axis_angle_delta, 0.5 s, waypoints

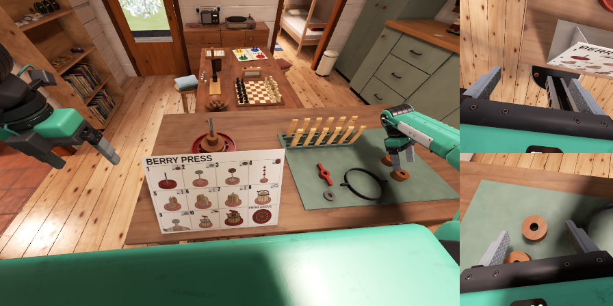R 433 -762 82, -66 -27 -70, -38 92 1, 90. L 349 297 337, 0 0 -100, 1 -100 0, 110. Base. Camera 129 -7 616, 61 -5 -79, -8 -100 0

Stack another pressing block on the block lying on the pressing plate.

right position: -0.3 -0.8 -0.1; rotation: -0.42 -0.05 0.91 0.7
left position: 0.0 0.0 0.0
base: 0.0 0.0 0.0
